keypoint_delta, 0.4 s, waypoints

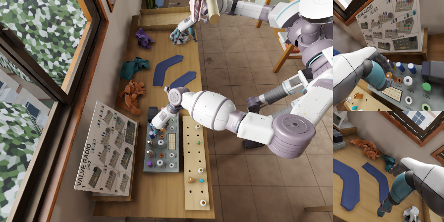R 65 816 1033, 0 100 0, -100 0 -4, 119, tips 21 -14 152, 30 130 154, 6 130 155. L -90 901 422, 1 100 0, 77 -1 64, 19, tips 21 -38 153, 34 -76 154, 8 -77 154. Base. Camera 1867, -6 86 51, 100 7 0

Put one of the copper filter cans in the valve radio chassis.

R500500500501500500501500500 L492511499486501489509500508t501489497i499506498m500504498 B500500500
